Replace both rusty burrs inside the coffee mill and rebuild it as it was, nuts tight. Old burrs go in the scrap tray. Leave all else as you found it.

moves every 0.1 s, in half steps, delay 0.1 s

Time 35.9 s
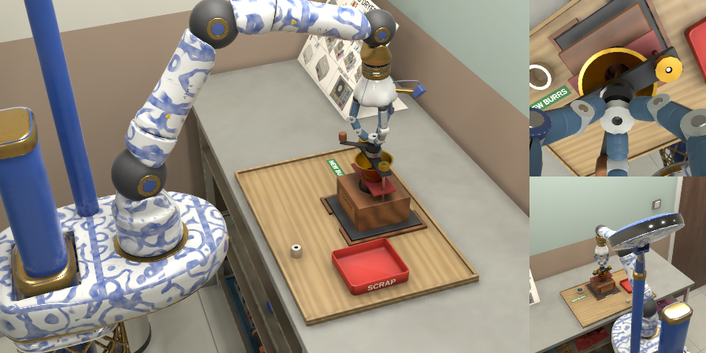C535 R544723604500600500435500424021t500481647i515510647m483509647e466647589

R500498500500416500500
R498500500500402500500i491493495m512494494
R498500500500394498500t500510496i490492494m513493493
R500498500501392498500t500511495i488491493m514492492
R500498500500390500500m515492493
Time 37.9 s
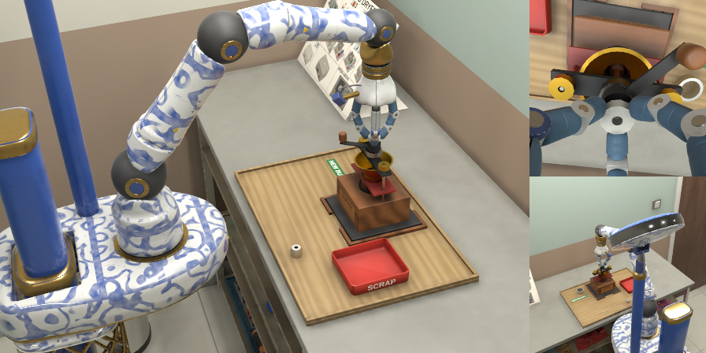C535 R544723604500600500488500599021t500481647i516509646m484509647e471648572

R500500500500392498500
R500500500500390498500e511506477
R500498500500390500500
R500500500502392500500
R500500502502394500500
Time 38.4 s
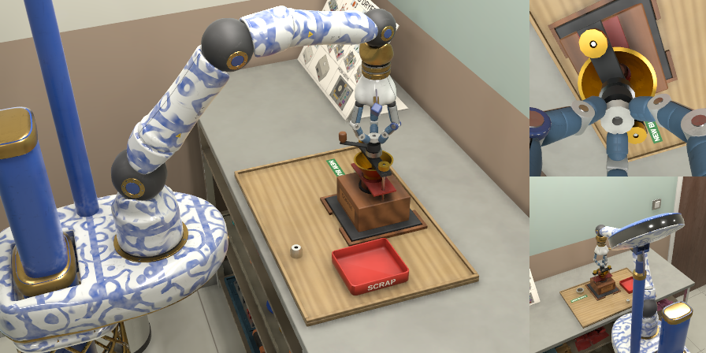C535 R545723604500600500408500540021t500481647i516509646m484509647e473649567

R500498500500398498500
R500498500500406498500
R500494500500430500500
R500492500502458500500
R500494500502480500500
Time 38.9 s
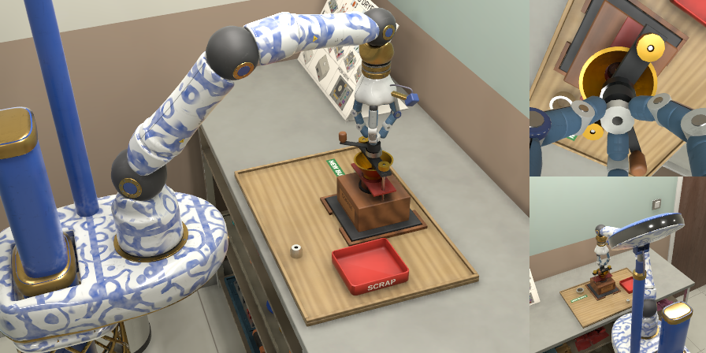C535 R545722604500600500408500461021t500481647i516509646m484509647e475651563

R500494500500494500500
hold
hold
hold
R500490500
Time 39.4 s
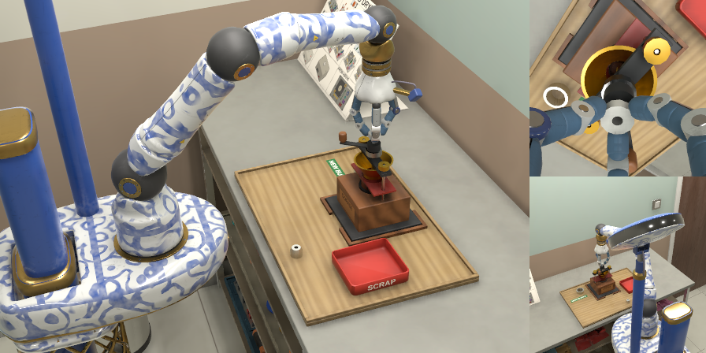C535 R545722604500600500410500456021t500481647i516509646m484509647e475651563

R500480498500506500500i487491493m513491493
R502470493500524500500
R508470483500546500500
R518488464499572502500
R527508446499592502500
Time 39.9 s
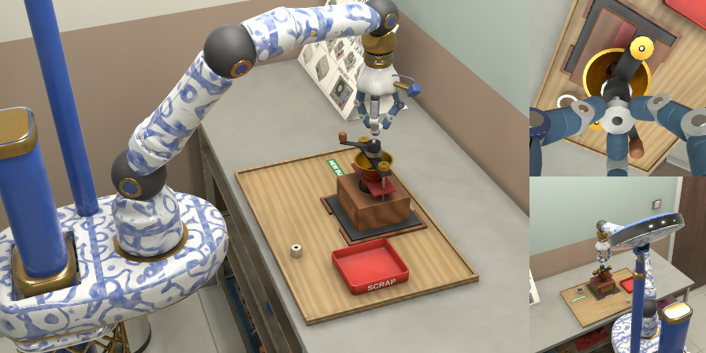C535 R546716600500600500401500489021t500481647i516509646m484509647e474650564

R536528431500598500500
R541542419498594500500
R542550415498586500500
R543558417498580499500
R537564420500576498500
